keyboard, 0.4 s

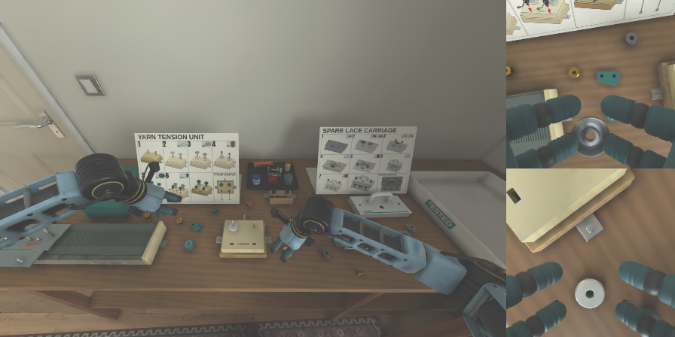R 98 553 272, -24 96 17, 58 0 81, 40, tips 19 -28 112, 19 28 112, -19 28 112, -19 -28 112. L -263 417 315, 7 92 39, 99 0 -17, 13, tips 19 15 109, 19 -15 109, -19 -18 110, -19 18 110. Base. Head 0 40. Camera 596, 0 65 76, 100 0 0

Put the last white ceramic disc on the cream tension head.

R> d1 f30 s1 e2
